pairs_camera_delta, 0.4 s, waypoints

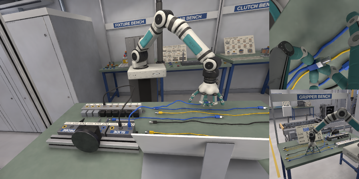R 439 93 749, 11 91 40, -34 42 -84, 13, tips 0 -14 131, 91 -29 145, 7 11 132, -10 13 131, -90 -29 145. Base. Camera 473, -11 -91 -41

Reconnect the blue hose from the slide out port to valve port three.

position x=-22 y=-18 z=+9 rotation rx=-2.3 ry=-19.7 rz=-8.8 grip=-13 thumb thumb_x=+0 thumb_y=+6 thumb_z=-5 index index_x=+0 index_y=+0 index_z=+0 middle middle_x=-3 middle_y=-5 middle_z=-4 ring ring_x=+3 ring_y=-5 ring_z=-3 little little_x=+0 little_y=+0 little_z=+0 | base forward=+0 left=+0 turn_left=+0.0
